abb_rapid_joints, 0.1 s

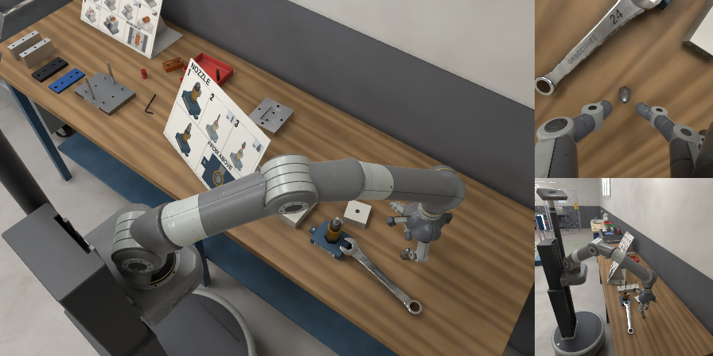R joints 45 52 13 64 -33 77 -99, 606 -441 80, 0 -1 -100, 71 70 0, 34, tips 0 -29 176, 30 125 157, 0 28 178, -30 122 160. Torso joints 755. Base. Camera -120 -546 1237, 43 39 -81, 68 -73 1
MoveAbsJ [45.5,52.4,12.5,63.5,-32.8,76.7,-99.4], vmax, fine, tool0;
g_MoveTo 33.5;
Set_thumb [0.0,-29.3,175.6];
Set_index [30.3,124.5,157.0];
Set_middle [0.0,27.5,178.3];
Set_ring [-30.3,121.9,159.5];
Set_torso [755.3];
Set_base [0.0,0.0,0.0];

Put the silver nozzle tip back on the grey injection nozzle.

MoveAbsJ [45.4,52.4,12.4,63.7,-32.7,76.4,-98.8], vmax, fine, tool0;
g_MoveTo 33.7;
Set_thumb [0.0,-30.2,175.6];
Set_index [30.3,124.9,157.0];
Set_middle [0.0,27.1,178.2];
Set_ring [-30.3,125.7,155.7];
Set_base [-0.1,0.0,0.0];
